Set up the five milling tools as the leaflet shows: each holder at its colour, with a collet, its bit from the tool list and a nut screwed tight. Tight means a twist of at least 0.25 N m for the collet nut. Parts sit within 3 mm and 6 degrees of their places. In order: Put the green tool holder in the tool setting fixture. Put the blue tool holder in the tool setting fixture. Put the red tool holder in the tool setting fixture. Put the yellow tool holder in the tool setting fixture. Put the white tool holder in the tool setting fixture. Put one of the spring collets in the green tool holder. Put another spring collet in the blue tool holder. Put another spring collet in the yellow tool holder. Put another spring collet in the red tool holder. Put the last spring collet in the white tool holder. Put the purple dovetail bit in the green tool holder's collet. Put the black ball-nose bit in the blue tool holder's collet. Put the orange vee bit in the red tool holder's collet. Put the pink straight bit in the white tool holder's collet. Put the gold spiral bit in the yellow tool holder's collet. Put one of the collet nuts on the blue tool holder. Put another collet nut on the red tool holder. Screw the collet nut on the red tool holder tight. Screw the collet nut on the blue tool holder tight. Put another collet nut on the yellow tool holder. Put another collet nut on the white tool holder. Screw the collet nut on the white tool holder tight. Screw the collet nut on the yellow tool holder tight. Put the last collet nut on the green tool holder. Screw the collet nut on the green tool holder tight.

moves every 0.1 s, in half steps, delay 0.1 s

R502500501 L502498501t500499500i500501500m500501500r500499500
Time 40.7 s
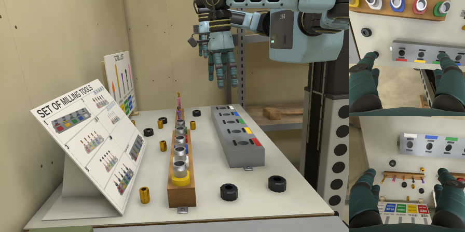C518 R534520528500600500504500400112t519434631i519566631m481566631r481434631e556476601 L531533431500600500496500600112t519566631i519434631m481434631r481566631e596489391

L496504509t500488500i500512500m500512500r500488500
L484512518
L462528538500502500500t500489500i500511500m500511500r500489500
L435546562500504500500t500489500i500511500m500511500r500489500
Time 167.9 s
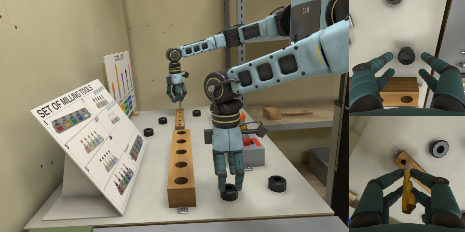C518 R499571552499600501567501426006t518490630i519512630m481505628r481494628e575504565 L523583380500600500495500400050t519533631i519467631m481467631r481533631e576501330

R560460363498500499500
R564466354
R567466349
R567468349
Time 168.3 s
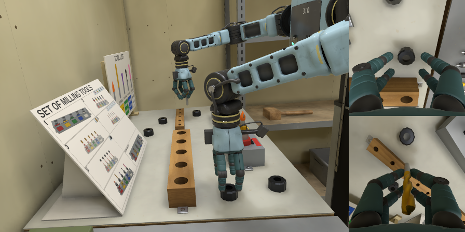C518 R509564527499600501567501426006t518490630i519512630m481505628r481494628e576502566 L523583380500600500495500400050t519533631i519467631m481467631r481533631e576502330

R567468347
R565468349
R565468348e442496451
R565468348e435492440
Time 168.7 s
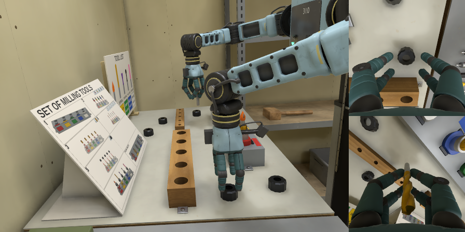C518 R520559501499600500567501426006t518490630i519512630m481505628r481494628e569502561 L523583380500600500495500400050t519533631i519467631m481467631r481533631e576502330

R567468349
R567468349
R567468349
R567470349
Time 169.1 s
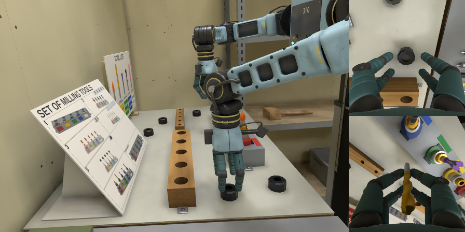C518 R529554479500600501567501426006t518490630i519512630m481505628r481494628e557501547 L523583380500600500495500400050t519533631i519467631m481467631r481533631e576501330

R564472354
R556482372
R548496395
R534512432e482502438
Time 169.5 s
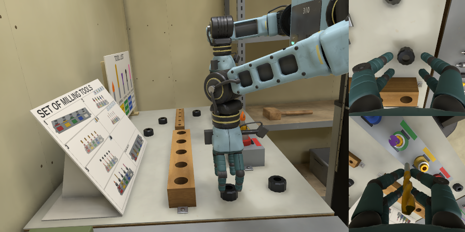C518 R540551452500600501567501426006t518490630i519512630m481505628r481494628e548501528 L523583380500600500495500400050t519533631i519467631m481467631r481533631e576501330

R521522462
R511518485
hold
hold
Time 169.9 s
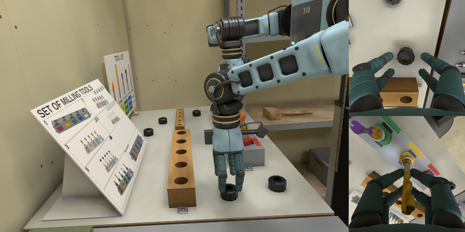C518 R542554447500600500567500426006t518490630i519512630m481505628r481494628e547502524 L523583380500600500495500400050t519533631i519467631m481467631r481533631e576501330

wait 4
R503498503
hold
hold
hold
R500500502
R499502502
